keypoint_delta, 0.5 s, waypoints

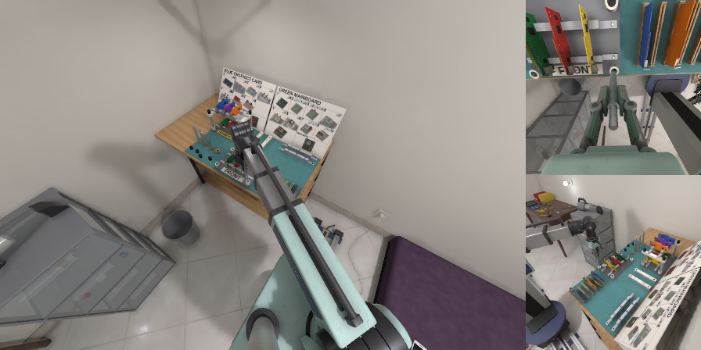R -83 678 506, 0 100 0, 83 0 -55, 14. Base. Camera 826, 0 82 57, 100 0 0

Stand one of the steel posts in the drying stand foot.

R501513499512499492488499508 B500500500
